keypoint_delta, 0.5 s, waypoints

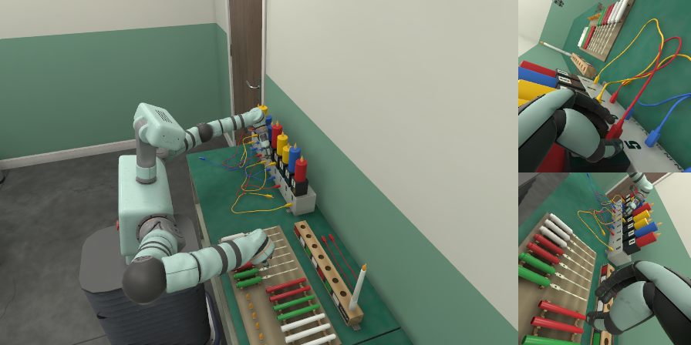R 28 837 655, 19 98 -3, 11 0 99, 21, tips 13 22 104, 20 56 105, 6 56 105. L 45 940 1398, 25 97 6, -22 0 97, 20, tips 13 -23 104, 20 -56 106, 6 -56 106. Base. Camera 1076, 0 60 80, 100 0 0

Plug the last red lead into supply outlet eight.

R500500500t500500500i500501500m500500500 L493483494498500505501500496t500500501i500500500m500500500 B500500500
